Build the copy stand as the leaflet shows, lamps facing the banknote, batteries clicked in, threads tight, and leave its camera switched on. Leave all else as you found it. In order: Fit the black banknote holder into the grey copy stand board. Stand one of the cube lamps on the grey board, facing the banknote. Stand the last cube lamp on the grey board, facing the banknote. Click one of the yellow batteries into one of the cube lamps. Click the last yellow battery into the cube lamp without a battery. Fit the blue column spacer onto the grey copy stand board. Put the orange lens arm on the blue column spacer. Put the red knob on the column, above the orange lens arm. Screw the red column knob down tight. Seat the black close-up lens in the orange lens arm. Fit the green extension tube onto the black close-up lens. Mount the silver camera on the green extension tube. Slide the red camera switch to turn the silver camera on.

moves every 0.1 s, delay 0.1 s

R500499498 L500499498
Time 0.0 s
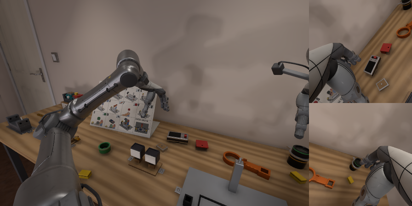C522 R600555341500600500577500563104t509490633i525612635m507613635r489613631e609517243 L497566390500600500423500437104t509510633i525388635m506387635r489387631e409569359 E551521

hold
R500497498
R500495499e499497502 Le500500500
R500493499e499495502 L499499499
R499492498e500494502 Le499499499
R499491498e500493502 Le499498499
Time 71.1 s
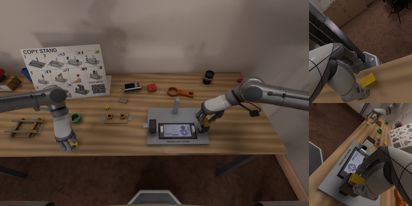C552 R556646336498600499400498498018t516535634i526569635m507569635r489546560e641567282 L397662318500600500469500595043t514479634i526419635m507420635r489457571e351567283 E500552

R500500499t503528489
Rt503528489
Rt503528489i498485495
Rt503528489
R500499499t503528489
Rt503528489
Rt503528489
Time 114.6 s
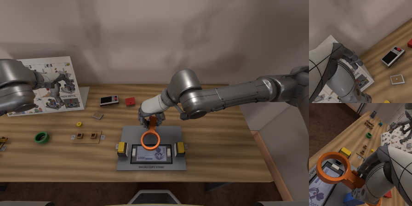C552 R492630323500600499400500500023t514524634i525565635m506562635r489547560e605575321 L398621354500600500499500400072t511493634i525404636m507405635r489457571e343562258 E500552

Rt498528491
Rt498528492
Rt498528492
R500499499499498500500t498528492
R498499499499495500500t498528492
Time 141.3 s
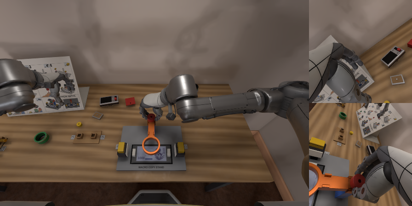C552 R492634334501600498418501558027t515527634i526570636m506571635r489547560e601591316 L398621354500600500499500400072t511493634i525404636m507405635r489457571e343562258 E500552

R500499498501548500500t501516496i499491498m500493498
R500498497501536500500t500504499i500498499m500498499r500499500
R500498497501522499500t500499500i500501500m500501500
hold
Rt500499500i499501500
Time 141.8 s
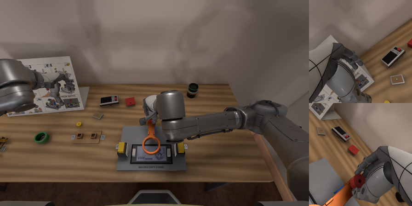C552 R492634334499600499461501592031t515526634i526572636m506574636r489546560e589605315 L398621354500600500499500400072t511493634i525404636m507405635r489457571e343562258 E500552

R501499499t500499500m500500499
R501499499500498499500t499496500i500503500m500502499
R501499499500492500500t499494500i500509500m500507500r500499504
R501499499500482500500t499493500i500511500m501510500r500498506
R501500499500466500500t499496500i500507499m501506500r500497507
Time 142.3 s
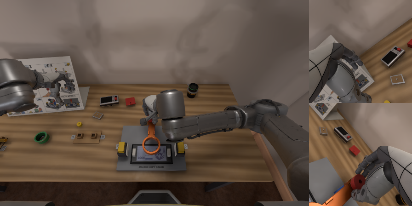C552 R492634334501600499449501586044t514520634i526581636m506581635r489545564e592602315 L398621354500600500499500400072t511493634i525404636m507405635r489457571e343562258 E500552

R502500499500453500500r500499506
R502499499500448501500r500500505e531451508
R502498499499448501500
R502498500499448501500
R501498500499448501500
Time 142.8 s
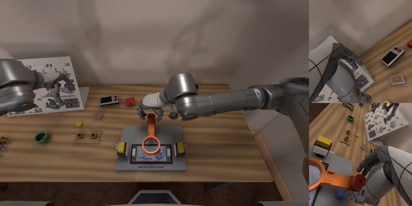C552 R492635334502600500401502511049t513518634i526583635m507583635r489544571e603577321 L398621354500600500499500400072t511493634i525404636m507405635r489457571e343562258 E500552

R501498501499449501500e480454522
R501498500499450501500
R501498498499449501500
R501497498499448500500
R501498498499447499500
